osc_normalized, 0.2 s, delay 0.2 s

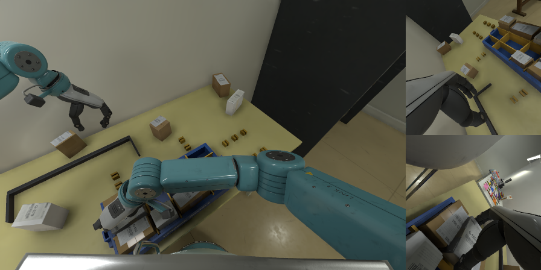R 235 229 89, 22 16 -96, -59 80 0, 96, tips 13 -9 124, 21 102 125, 5 101 126. L 469 359 216, -22 26 -94, -61 72 34, 46, tips 15 -16 124, 21 -77 125, 4 -77 125. Base. Head 1 52. Camera 125 1 611, 62 1 -79, 2 -100 0

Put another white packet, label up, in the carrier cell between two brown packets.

[0.002, 0.001, -0.016, 0.000, 0.000, 0.000, -1.00, -0.001, -0.111, -0.020, 0.000, 0.060, -0.013, 0.001, 0.059, -0.005, 0.000, 0.000, 0.000, 0.000, 0.000, 0.000, 0.03, 0.000, 0.000, 0.000, 0.000, 0.000, 0.000, 0.000, 0.000, 0.000, 0.000, 0.000, 0.000, 0.000, 0.000]
